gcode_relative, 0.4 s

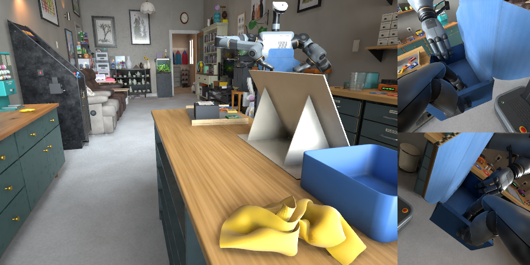R 471 -135 972, 1 1 -100, -4 100 1, 3, tips 16 39 123, 25 58 124, 6 58 125, -13 57 121. L 466 74 971, -38 0 -93, 0 100 0, 3, tips 17 -34 123, 24 -53 125, 6 -54 124, -13 -54 120. Base. Camera 2341 -554 1096, -96 -4 -27, -4 100 -1

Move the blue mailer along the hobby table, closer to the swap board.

T1 G91 G1 X0.0 Y0.0 Z0.0 A0.0 B0.0 C0.0 S0.0
T2 G91 G1 X0.0 Y0.0 Z0.0 A0.0 B0.0 C0.0 S0.0
M100 (base) 0.6 0.0 -0.7
